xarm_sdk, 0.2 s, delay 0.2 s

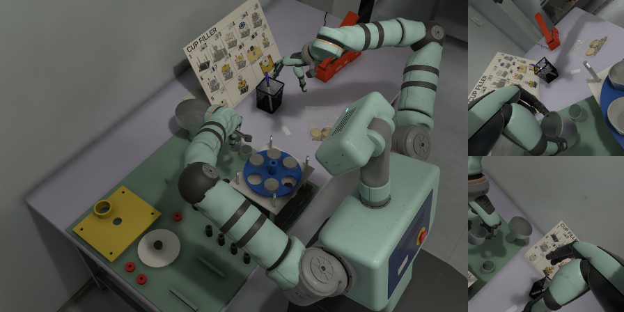R 475 -240 1096, 0 0 -100, 100 0 0, 81, tips 13 -10 103, 18 89 104, 3 90 105. L 552 -79 940, 1 0 -100, -39 92 -1, 26, tips 13 -11 105, 12 -62 105, 6 -37 53. Base. Camera -29 643 1993, 40 -49 -78, -78 -62 -1
right.set_servo_cartesian([474.6, -239.7, 1095.8, -179.9, -0.1, 90.0])
right.set_gripper_position(850)
right.move_thumb(12.6, -10.3, 103.3)
right.move_index(17.8, 89.0, 104.3)
right.move_middle(3.4, 89.6, 105.3)
left.set_servo_cartesian([551.7, -79.0, 940.2, -179.5, 0.5, -156.9])
left.set_gripper_position(269)
left.move_thumb(13.0, -11.4, 104.6)
left.move_index(12.5, -62.4, 105.2)
left.move_middle(5.6, -36.6, 53.5)
base.move(0.0, 0.0, 0.0)

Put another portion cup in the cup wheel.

right.set_servo_cartesian([474.7, -239.8, 1095.7, -179.8, -0.1, 90.0])
left.set_servo_cartesian([473.6, -40.1, 980.9, -180.0, 0.1, -172.9])
left.set_gripper_position(116)
left.move_thumb(13.7, -23.1, 103.3)
left.move_index(13.7, -51.6, 103.3)
left.move_middle(5.5, -37.1, 53.0)
base.move(0.1, 0.0, 0.0)
